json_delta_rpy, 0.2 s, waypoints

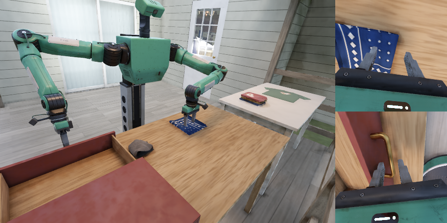R 328 -615 876, 35 -1 -94, -94 -1 -35, 30. L 512 35 882, -1 5 -100, 0 -100 -5, 61. Base. Camera 1084 -690 1391, -66 61 -44, 65 75 7

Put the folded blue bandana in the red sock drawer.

{"right": {"position": {"x": -0.4, "y": 9.0, "z": 39.6}, "rotation": {"roll": -0.5, "pitch": 1.9, "yaw": 1.8}, "grip": 0.33}, "left": {"position": {"x": -0.2, "y": 0.4, "z": 0.2}}, "base": {"forward": 0.1, "left": -0.2, "turn_left": 0.0}}
